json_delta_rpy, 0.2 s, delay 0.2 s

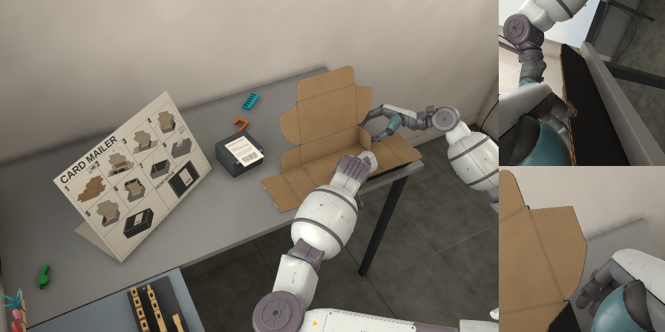R 903 -62 46, 3 86 -51, 100 -4 1, 51, tips 21 23 153, 30 94 155, 6 94 155. L 805 74 25, 64 2 -77, -10 99 -6, 66, tips 22 -15 154, 30 -101 155, 5 -101 154. Base. Camera 91 745 1081, 61 -27 -75, -41 -91 0

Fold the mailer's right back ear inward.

{"right": {"position": {"x": -5.8, "y": 6.3, "z": 0.1}, "grip": 0.25, "thumb": {"thumb_x": 0.7, "thumb_y": 6.9, "thumb_z": 0.0}, "index": {"index_x": -0.2, "index_y": 4.7, "index_z": 0.1}, "middle": {"middle_x": 0.0, "middle_y": -6.8, "middle_z": 0.0}}, "left": {"grip": 0.56, "index": {"index_x": -0.1, "index_y": 0.2, "index_z": -1.1}}}
